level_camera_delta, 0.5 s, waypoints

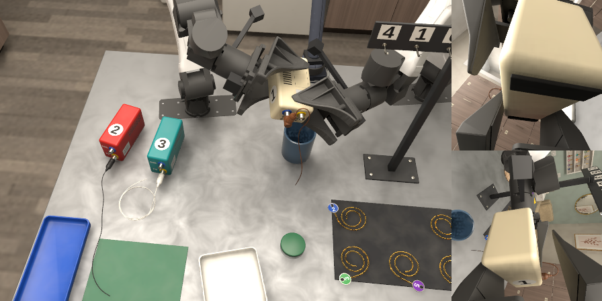R 123 589 575, 89 34 -30, 32 -94 -11, 75. L 117 608 521, -82 -16 -55, -28 95 14, 50. Camera 850, -1 82 57, 100 1 0

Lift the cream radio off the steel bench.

R500500500500500500499 L500500500500500500495
